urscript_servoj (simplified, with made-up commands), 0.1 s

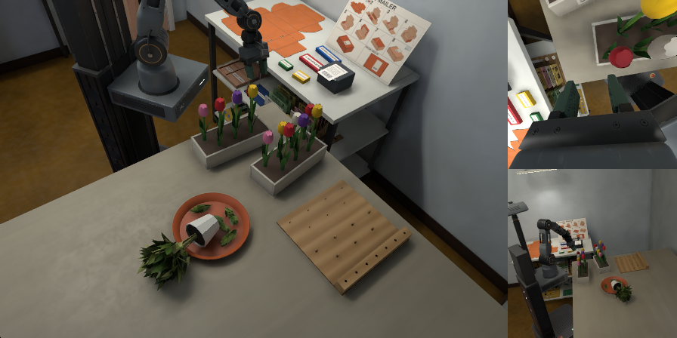R joints -26 7 127 -27 39 80, 421 114 250, 28 -18 -94, -56 -83 -1, 48. Torso joints 516. Base. Camera 787 -965 1058, -20 61 -77, 93 36 5
servoj([-0.4480, 0.1257, 2.2172, -0.4793, 0.6723, 1.4010])
rq_move(125)
set_torso([0.516])
set_base([0.000, 0.000, 0.0000])

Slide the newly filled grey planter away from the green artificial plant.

servoj([-0.3565, 0.0847, 2.2470, -0.5622, 0.6919, 1.4786])
set_base([0.000, 0.000, -0.0001])
